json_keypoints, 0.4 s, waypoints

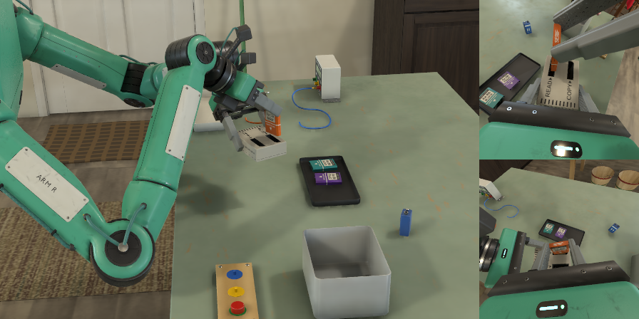R 642 -154 207, 72 26 -64, 41 -91 9, 39. L 622 -121 123, 24 -72 -65, -95 -32 0, 70. Camera 383 -1443 727, 14 89 -43, 98 -17 -4
{"right": {"points": [555.4, -185.1, 283.4, 630.3, -126.9, 204.2, 654.2, -180.3, 209.4]}, "left": {"points": [593.2, -34.1, 201.0, 579.1, -135.0, 123.3, 664.2, -106.7, 123.0]}}

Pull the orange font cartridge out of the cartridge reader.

{"right": {"points": [555.0, -185.0, 283.4, 635.6, -148.1, 202.0, 649.0, -158.8, 212.8]}, "left": {"points": [618.8, -19.8, 174.0, 586.9, -114.9, 97.0, 666.3, -107.7, 96.6]}}
